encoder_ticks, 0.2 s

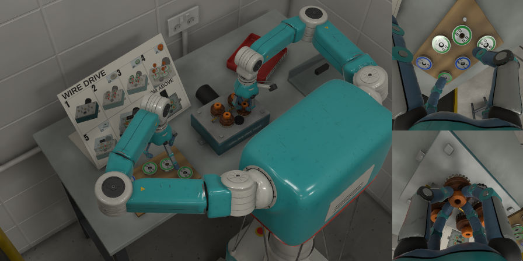R joints 85 36 -67 115 -89 94 -167, 357 -66 118, 0 0 -100, 14 99 0, 22, tips 0 -18 123, 18 0 124, 0 17 123, -18 0 123. L joints 74 74 -60 122 -83 92 -30, 388 276 142, 0 0 -100, -9 -100 0, 60, tips 0 37 124, 93 0 111, 0 -36 123, -92 0 112. Torso joints 403. Base. Camera -376 769 1453, 46 -38 -80, -66 -75 -1
3012,2461,1280,3355,1030,3115,150,22,0,-18,123,18,0,124,0,17,123,-18,0,123,2890,2886,1367,3440,1101,3096,1708,60,0,37,124,93,0,111,0,-36,123,-92,0,112,403,0,0,2048

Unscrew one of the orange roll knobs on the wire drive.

3013,2462,1281,3355,1031,3115,281,25,0,-20,123,20,0,124,0,19,123,-20,0,123,2890,2886,1367,3439,1101,3096,1708,60,0,37,124,96,0,108,0,-37,123,-96,0,108,403,0,0,2048
